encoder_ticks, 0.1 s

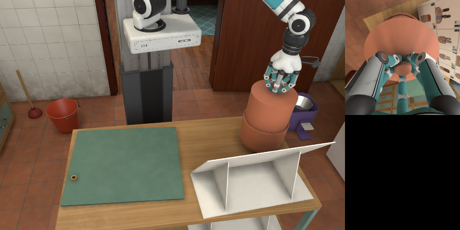R joints -38 39 80 -4 63 119, 557 369 294, 1 -7 -100, 18 -98 7, 17, tips 0 -16 146, 15 -4 146, 9 14 147, -10 14 147, -15 -4 146. Torso joints 855. Base. Camera 1265 -246 922, -71 21 -67, 28 96 1
1618,2496,2958,2007,2761,3406,17,0,-16,146,15,-4,146,9,14,147,-10,14,147,-15,-4,146,855,0,0,2048

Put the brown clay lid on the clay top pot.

1618,2497,2960,2006,2759,3408,20,0,-17,145,15,-4,145,10,15,146,-11,15,147,-16,-4,146,855,0,0,2048
